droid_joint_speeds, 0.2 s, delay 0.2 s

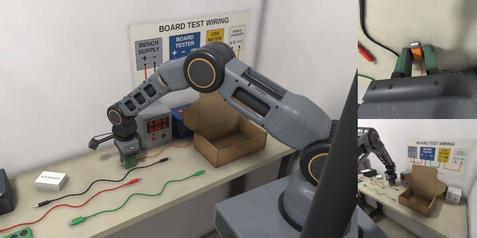R joints -34 58 74 0 48 -60, 524 314 12, 0 0 -100, 100 8 0, 27. Torso joints 517. Base. Camera -222 485 623, 77 -37 -51, -43 -90 0

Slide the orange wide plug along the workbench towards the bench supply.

[0.00, 0.00, 0.00, 0.00, 0.00, 0.00, 1.00, 0.000, 0.000, 0.000, 0.00]
